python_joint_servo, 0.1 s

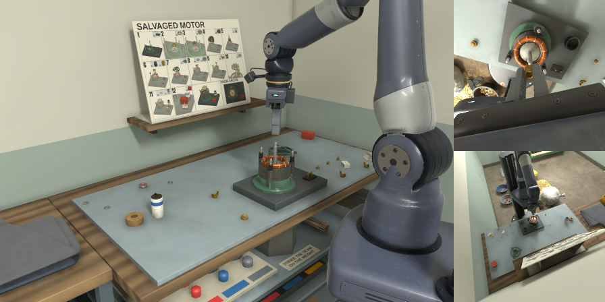R joints 26 20 96 0 64 -41, 407 -167 206, 0 0 -100, 27 -96 0, 14. Torso joints 534. Base. Camera 39 766 514, 46 -82 -35, -87 -49 0
arm.servo_j([0.450, 0.346, 1.673, 0.001, 1.122, -0.720])
arm.gripper.move(0.014)
torso.move(0.534)
base.move(0.000, 0.000, 0.000)

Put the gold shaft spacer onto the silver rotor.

arm.servo_j([0.450, 0.352, 1.676, 0.001, 1.113, -0.721])
arm.gripper.move(0.000)
